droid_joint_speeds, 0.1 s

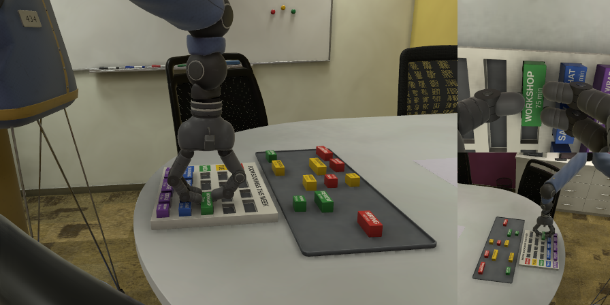R joints 103 55 -120 119 -71 -1 -34, 614 -348 36, -5 -1 -100, -99 -10 5, 17, tips 0 -21 158, 15 18 160, -15 18 160. Torso joints 638. Base. Camera 690 -1073 359, -4 96 -29, 100 3 -3

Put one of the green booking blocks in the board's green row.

[0.00, 0.00, 0.00, 0.00, 0.00, 0.00, 0.00, 0.91, 0.000, -0.016, 0.011, 0.000, 0.000, 0.000, 0.000, 0.000, 0.000, 0.000, 0.000, 0.000, 0.00]
